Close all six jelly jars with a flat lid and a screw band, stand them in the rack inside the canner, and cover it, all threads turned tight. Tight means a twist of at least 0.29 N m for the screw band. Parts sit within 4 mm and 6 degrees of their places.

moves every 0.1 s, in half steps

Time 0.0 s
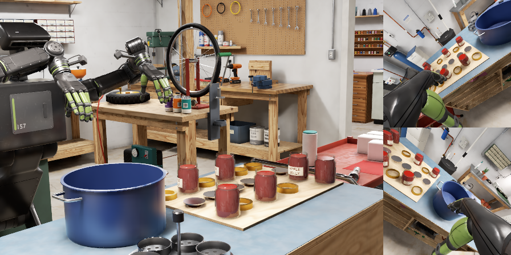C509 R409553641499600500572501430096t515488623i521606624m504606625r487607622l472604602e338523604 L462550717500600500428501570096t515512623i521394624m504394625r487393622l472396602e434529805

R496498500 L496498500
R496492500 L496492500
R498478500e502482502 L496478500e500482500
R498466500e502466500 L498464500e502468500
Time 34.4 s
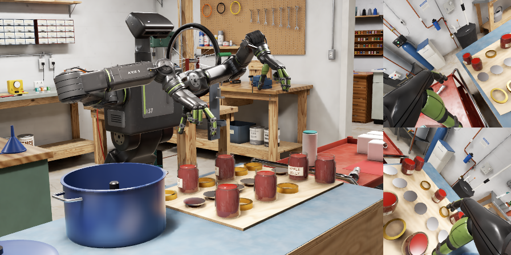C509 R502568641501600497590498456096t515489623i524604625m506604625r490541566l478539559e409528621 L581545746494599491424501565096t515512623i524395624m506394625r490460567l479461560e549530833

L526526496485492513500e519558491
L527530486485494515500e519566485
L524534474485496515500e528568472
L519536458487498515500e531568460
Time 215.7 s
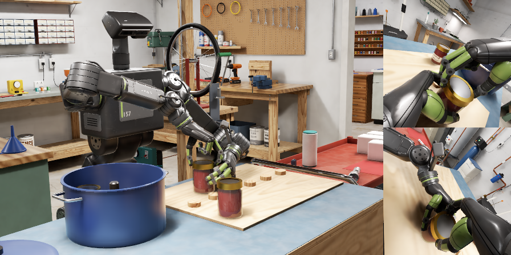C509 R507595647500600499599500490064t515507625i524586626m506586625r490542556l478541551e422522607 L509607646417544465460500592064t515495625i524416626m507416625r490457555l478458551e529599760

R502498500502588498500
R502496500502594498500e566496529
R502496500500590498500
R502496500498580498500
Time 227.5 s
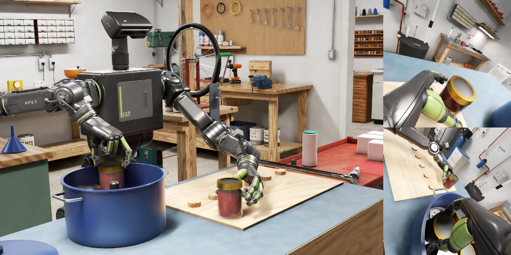C509 R440583595500600500599500487064t514507624i524586625m506586626r490543556l478542551e345541621 L527606591434544439432500573096t515510624i524396625m507396625r490460566l479461560e521585712

R500556504 L485506491
R500544504 L492502495
R500530504 L494500500
R500520502
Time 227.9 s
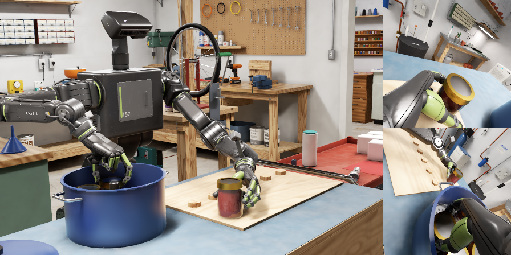C509 R440593594500600500599500487064t514507624i524586625m506586626r490543556l478542551e345542621 L525607589434544439432500573096t515510624i524396625m507396625r490460566l479461560e519585710

R500512504 L500498504
R500506504
hold
hold
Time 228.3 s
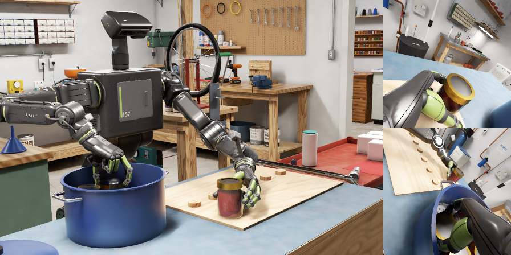C509 R440594595501600499599499487064t514507624i524586625m506586625r490543556l478542551e345542621 L525607589434544439432500573096t515510624i524396625m507396625r490460566l479461560e519585710

R500504504500498502500t502521499i499491500m500490499 Lt500492501i500506501m500506500
Rt500507500i500497500m500497500 Lt500486501i500515501m500512500
Rt500499500i500501500m500501500 Lm500512500
R498502504t500497500i500503500m500503500 Lt500490500i500511500m500512500
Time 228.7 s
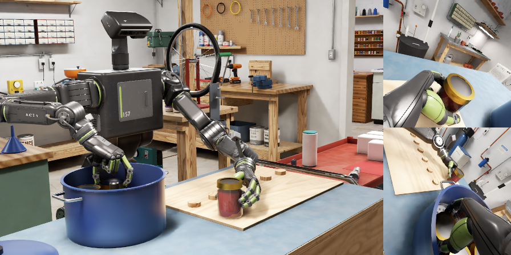C509 R440595595500600499599500488067t514505624i524587625m506587625r490543556l478542551e345542621 L525607589434544439432500573073t515497625i524410626m507408625r490460566l479461560e519585710

R498496504t500496500i500505500m500505500 Lt500490500i500510500m500512500
R498486504t501494500i500508500m500508500r500498504l500498504 Lt500489500i500510500m500512500
R500464504t501496500i500504500m500505500r500499503l500499503 Li499503500m500503500r500500499l500500499
R502448506500498500500t501498500m500501500r500498507l501498506 Lt502473497i498509499m499509498r500500497l501500498
